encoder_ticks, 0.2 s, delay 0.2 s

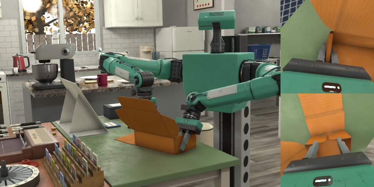R joints 102 33 -104 108 97 -79 -13, 531 -103 79, 1 2 -100, -100 6 -1, 60. L joints 93 36 -108 121 45 -73 93, 578 113 25, 60 -3 -80, -5 -100 0, 13. Torso joints 519. Base. Camera 1717 887 457, -75 -64 -15, -65 76 -4
3209,2423,868,3282,3155,1149,1901,60,3106,2461,817,3422,2561,1216,3104,13,519,0,0,2048

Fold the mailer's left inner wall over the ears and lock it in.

3198,2421,858,3279,3148,1154,1900,62,3085,2453,803,3403,2530,1229,3111,23,516,0,0,2048
